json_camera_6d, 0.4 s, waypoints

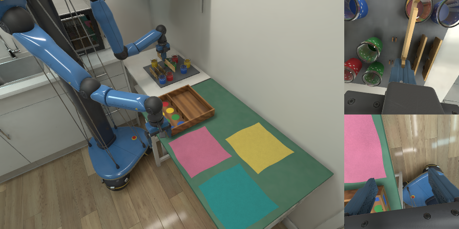R -60 119 952, 7 70 71, -86 40 -32, 94. L -62 -430 1523, 7 69 72, -87 39 -30, 4. Base. Camera 920, -7 -70 -71
{"right": {"position": [-0.060, 0.119, 0.952], "rotation": [0.507, 0.592, -0.626, -0.859, 0.403, -0.315], "gripper": 0.094}, "left": {"position": [-0.062, -0.430, 1.523], "rotation": [0.486, 0.605, -0.631, -0.871, 0.392, -0.295], "gripper": 0.004}, "base": [0.000, 0.000, 0.000]}

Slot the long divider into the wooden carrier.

{"right": {"position": [-0.060, 0.119, 0.952], "rotation": [0.507, 0.592, -0.626, -0.859, 0.403, -0.315], "gripper": 0.094}, "left": {"position": [-0.057, -0.316, 1.411], "rotation": [0.485, 0.601, -0.635, -0.872, 0.390, -0.296], "gripper": 0.000}, "base": [0.000, 0.000, 0.000]}
